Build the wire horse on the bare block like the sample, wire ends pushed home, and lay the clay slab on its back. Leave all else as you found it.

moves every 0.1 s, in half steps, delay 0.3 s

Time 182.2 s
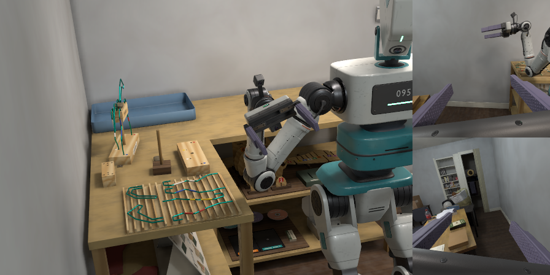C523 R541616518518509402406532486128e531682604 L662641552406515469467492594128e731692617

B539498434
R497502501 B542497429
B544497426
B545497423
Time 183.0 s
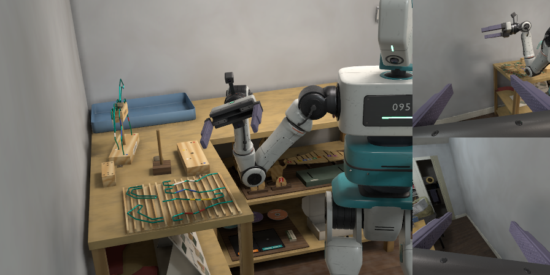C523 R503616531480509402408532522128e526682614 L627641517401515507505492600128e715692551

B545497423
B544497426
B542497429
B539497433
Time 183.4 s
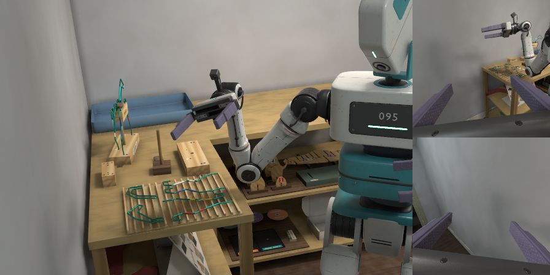C523 R481616546457509410416532544128e524682621 L599641502406515531530492595128e692692513

L500500500 B536498439
B532499446
B528499453
R501498498 B523499460
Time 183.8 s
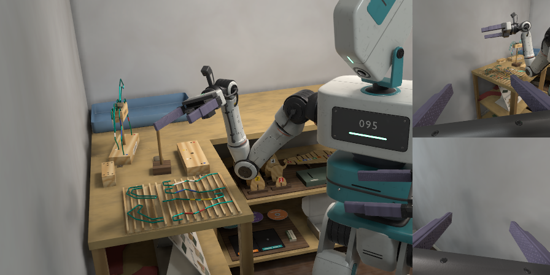C523 R466616564438510422428532561128e524682628 L571641495415515550550492586128e665692485

B518499468
B514500477
B509500486
R501500498 L503500499
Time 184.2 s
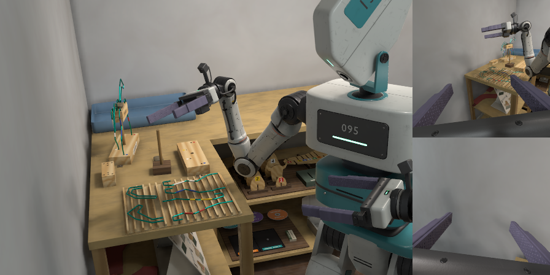C523 R458616577427510432438532571128e525682632 L552641494424515563562492578128e643692470

hold
hold
hold
hold
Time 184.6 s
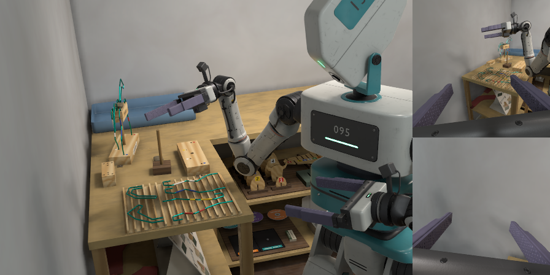C523 R456616582424510436441532574128e525682633 L545641494427515566566492575128e636692466

hold
R497508516502504494500
R492516533506508489500
R487524553507510483500
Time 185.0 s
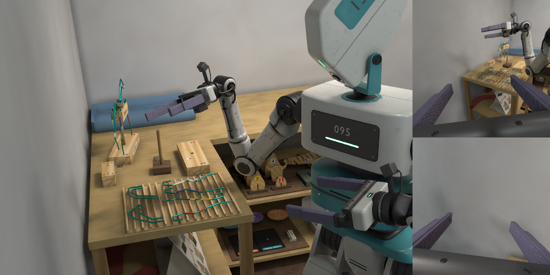C523 R456616582424509436441532574128e526682633 L546641494426515566566492575128e636692466

R485534567509514478460
R484538577512516475460
R483540585513518473460
R483542587513520473500
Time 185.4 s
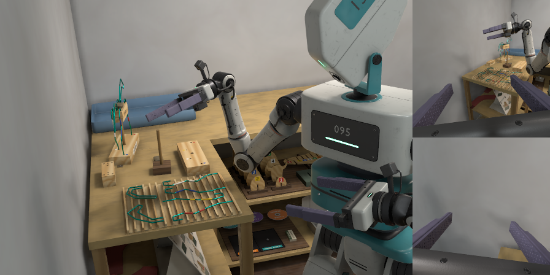C523 R454620590422519441449534579128e525680636 L546641494426515566566492575128e636692466

R485542587513520473500e511464544
R486540588514518471460e522456555
R488540589515518471460e527450559
R489538587515520473474e527450553
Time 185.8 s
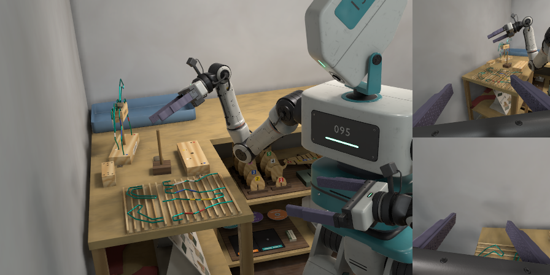C523 R450629609421541455468535588100e526674644 L546641494426515566566492575128e636692466

R489538587513520473500e523450545
R491536587513520473500e522446543
R493536586513520473500e521444538
R496536585513520473500e513446531
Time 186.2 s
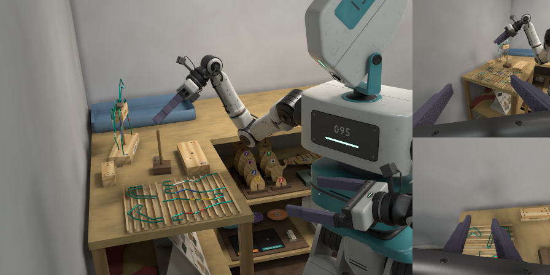C523 R448638628426561470487530594045e531664655 L546641494426515566566492575128e636692466

R498536585514518471500
R498534585514518471500
R498532584515520473500
R502530578514518475500
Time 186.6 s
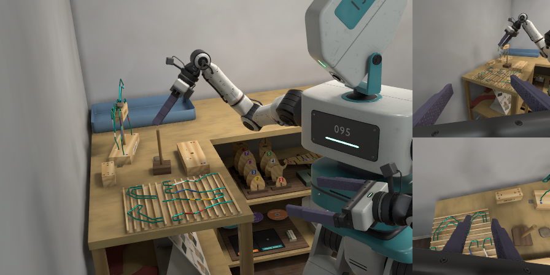C523 R446646647439578487507522597045e535652664 L546641494426515566566492575128e636692466

R503526570511516478500
R502522559510514482500
R501518549509512484500
R502514539506508487500
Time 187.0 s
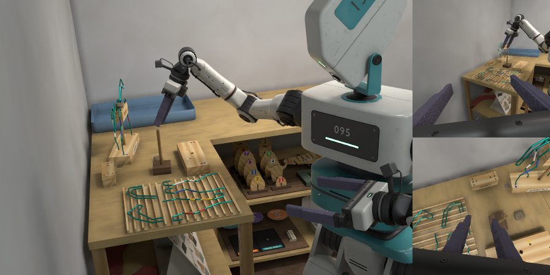C523 R446653665455589502523510597045e532645665 L546641494426515566566492575128e636692466

R502510528505506491500
R501504517504504495500
hold
hold
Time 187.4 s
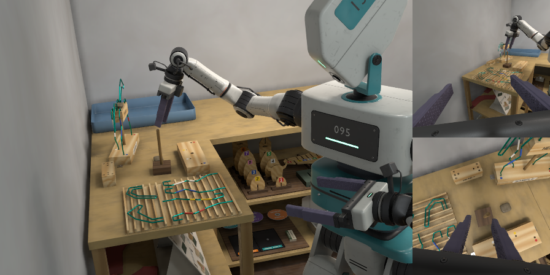C523 R447656675466594509531502595045e529640665 L546641494426515566566492575128e636692466

hold
R493514508
R486528517
R482542515
R480552510
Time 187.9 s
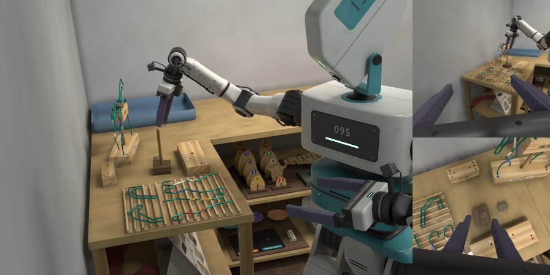C523 R447657676467594511532500595045e528639665 L546641494426515566566492575128e636692466

R480554508
R483550507
R486540504
R491528501
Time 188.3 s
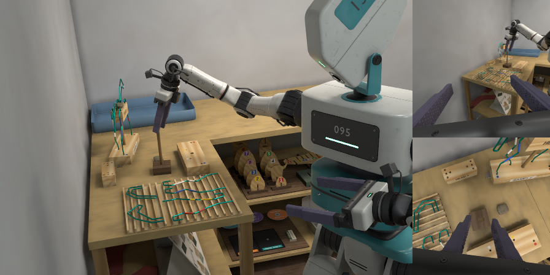C523 R443665679468594511532500595045e529641665 L546641494426515566566492575128e636692466

R496514501
hold
hold
R500498500500500500460
